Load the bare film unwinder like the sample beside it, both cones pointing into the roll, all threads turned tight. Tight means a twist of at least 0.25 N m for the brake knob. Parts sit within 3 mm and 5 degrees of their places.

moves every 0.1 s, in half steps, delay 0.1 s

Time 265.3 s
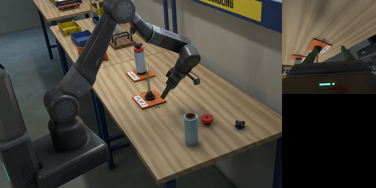C529 R515702602454586523455500411081e475588572

R532470403488496476500
R530472402488498478500
R532472401488498478500
R532472401488498478500
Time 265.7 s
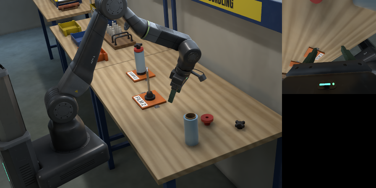C529 R523695580470594515456500410081e469581562

R531476400488498478500
R529478399488496476500
R528484401488496478500
R528490407490498478500
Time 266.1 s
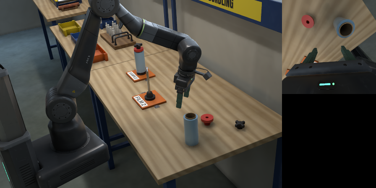C529 R530690558487599507458500409081e464576553

R520502430492498484500
R512510455494500489500
R504510480496500494500
hold
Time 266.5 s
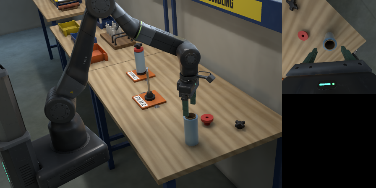C529 R535690542499600501459500409081e463574548

R497500501
hold
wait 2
R497498501
R497498503
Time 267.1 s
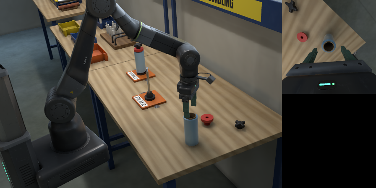C529 R535691541500600500459500409081e463574548

hold
hold
hold
R498514499500500500495
R497532501
